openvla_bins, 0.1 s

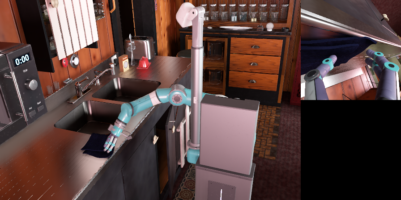R -226 245 1555, -52 86 2, 25 17 -95, 57, tips 0 -36 123, 10 36 123, -10 35 123. Camera 1839, -7 -89 -45

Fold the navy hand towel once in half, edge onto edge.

125 126 129 131 124 130 140 128 128 127 128 128 128 128 128 128
